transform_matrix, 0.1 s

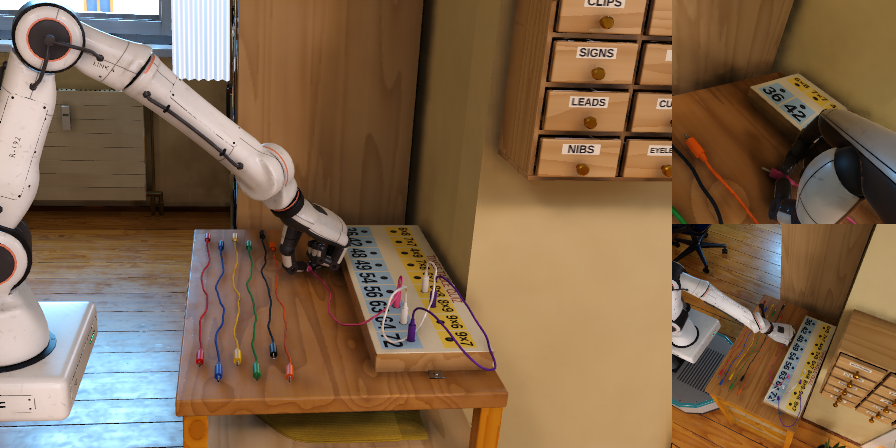R 591 229 777, -8 20 -98, 92 38 0, 0, tips 24 53 154, 26 79 156, 9 62 93, -14 58 83, -30 58 75. Base. Camera 454 -1250 1438, 12 93 -35, 99 -11 5
matrix: -0.374 0.924 -0.080 0.591 0.903 0.383 0.197 0.229 0.213 0.001 -0.977 0.777; gripper: 0.000; thumb: 0.024 0.053 0.154; index: 0.026 0.079 0.156; middle: 0.009 0.062 0.093; ring: -0.014 0.058 0.083; little: -0.030 0.058 0.075
base: 0.000 0.000 0.000

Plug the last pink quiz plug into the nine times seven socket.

matrix: -0.374 0.924 -0.081 0.591 0.903 0.383 0.197 0.228 0.213 0.001 -0.977 0.795; thumb: 0.026 0.063 0.149; index: 0.028 0.069 0.151; middle: 0.009 0.063 0.090; ring: -0.015 0.059 0.080; little: -0.030 0.058 0.073
